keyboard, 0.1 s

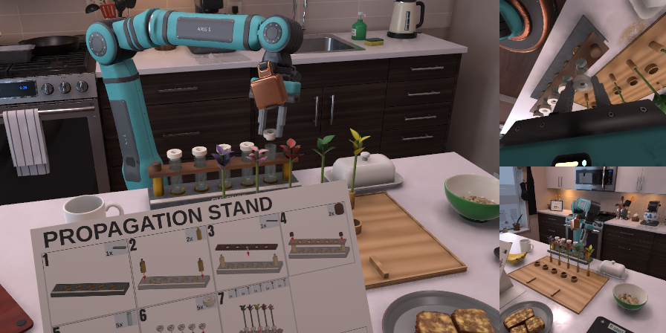R 47 426 1122, -11 96 -25, 92 0 -39, 33. Camera 582, 0 42 91, 100 1 0

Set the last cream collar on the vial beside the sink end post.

> f3 i1 l1 x6
